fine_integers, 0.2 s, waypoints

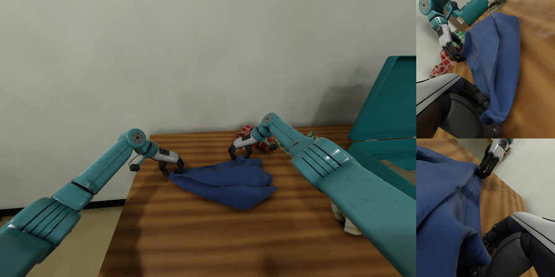R 679 -207 20, 1 0 -100, 30 95 0, 33, tips 15 22 124, 21 70 125, 4 71 125. L 623 101 16, 1 -1 -100, -20 98 -1, 25, tips 15 -28 125, 21 -69 125, 4 -66 125. Base. Head -6 37. Camera 197 -9 515, 79 -8 -60, -10 -99 0
67918,-20704,1960,4767,31001,18,3301,1519,2225,12418,2102,6998,12543,405,7052,12501,62338,10086,1634,-3125,31179,-94,2481,1542,-2792,12466,2098,-6897,12505,394,-6648,12517,0,0,0,-1008,6490

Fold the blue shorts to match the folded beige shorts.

67918,-20704,1560,4957,31004,123,2221,1524,2742,12420,2101,6194,12549,406,6440,12502,62307,10163,1245,-3147,31202,13,1216,1544,-3538,12471,2095,-6313,12510,393,-5945,12525,-1,9,0,-892,6320
